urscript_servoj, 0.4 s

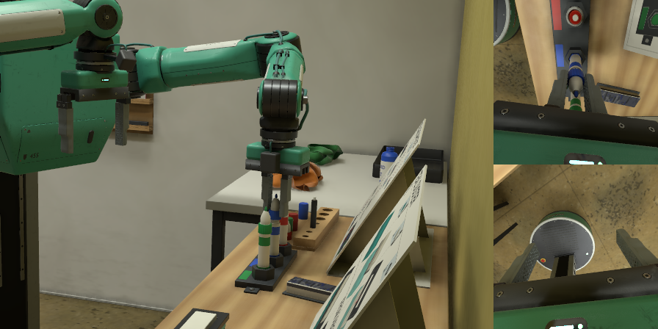R joints 106 50 -86 122 -73 98 -107, 458 -202 255, 0 0 -100, 0 -100 0, 110. L joints 101 21 -106 83 101 -80 159, 652 72 122, 0 1 -100, 99 17 0, 23. Torso joints 532. Base. Camera 1360 -1026 453, -57 80 -19, 81 58 4
servoj([1.8494, 0.8802, -1.5042, 2.1290, -1.2704, 1.7117, -1.8652]) # right
rq_move(0) # right
servoj([1.7587, 0.3620, -1.8509, 1.4418, 1.7673, -1.3943, 2.7776]) # left
rq_move(203) # left
set_torso([0.532])
set_base([0.000, 0.000, 0.0000])

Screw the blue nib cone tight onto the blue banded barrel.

servoj([1.8523, 0.8793, -1.5025, 2.1269, -1.2668, 1.7143, -1.8655]) # right
servoj([1.7602, 0.3624, -1.8526, 1.4420, 1.7692, -1.3925, 2.7767]) # left
rq_move(216) # left
set_torso([0.530])
